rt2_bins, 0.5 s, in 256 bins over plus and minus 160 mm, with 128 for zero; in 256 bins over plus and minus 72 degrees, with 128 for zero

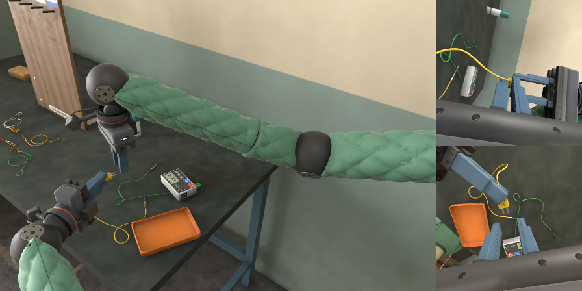R 981 -98 152, 0 0 -100, 87 -49 0, 28. L 1003 -50 128, 12 -99 0, 0 0 100, 7. Camera 504 392 679, 34 -74 -58, -90 -44 4

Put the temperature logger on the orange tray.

0 109 77 122 128 128 71 121 128 127 128 128 128 128 254
